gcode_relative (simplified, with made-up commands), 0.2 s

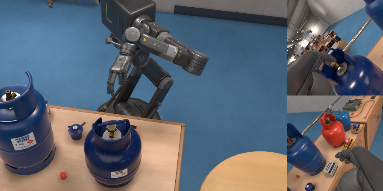R 329 -24 504, 27 75 -60, 87 -46 -18, 96, tips 15 -12 123, 21 106 124, 4 106 125, -13 107 122, -28 104 102. L 350 451 368, 25 36 -90, -83 -41 -39, 96, tips 15 12 123, 24 -105 124, 6 -106 125, -10 -40 66, -21 -39 60. Camera 948 1391 1621, -40 -51 -76, -80 59 3

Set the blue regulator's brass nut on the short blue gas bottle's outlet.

T1 G91 G1 X0.4 Y-0.1 Z-0.1
T2 G91 G1 X12.9 Y-4.4 Z-54.5 A6.4 B8.1 C-7.2 S96.0
